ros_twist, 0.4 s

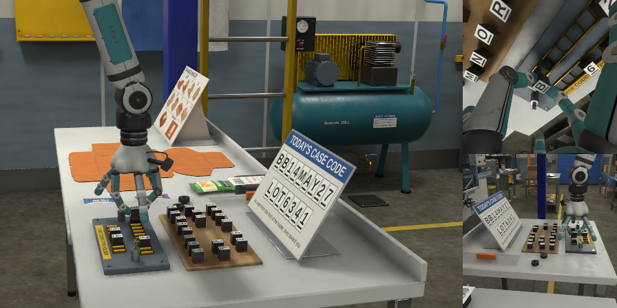R 515 12 55, 0 0 -100, -93 36 0, 86, tips 0 -18 145, 111 -36 130, 9 14 147, -69 95 129, -111 -36 130. Base. Camera 178 -1453 563, 35 90 -25, 93 -35 2

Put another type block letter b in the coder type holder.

twist: {linear: {x: 0.000, y: -0.001, z: -0.038}, angular: {x: 0.00, y: 0.00, z: 0.00}}
gripper: {position: 0.071}
thumb: {thumb_x: 0.000, thumb_y: 0.000, thumb_z: 0.000}
index: {index_x: 0.000, index_y: 0.000, index_z: 0.000}
middle: {middle_x: 0.000, middle_y: 0.000, middle_z: 0.000}
ring: {ring_x: 0.000, ring_y: 0.000, ring_z: 0.000}
little: {little_x: 0.000, little_y: 0.000, little_z: 0.000}
cmd_vel: {linear: {x: 0.000, y: 0.000}, angular: {z: 0.000}}
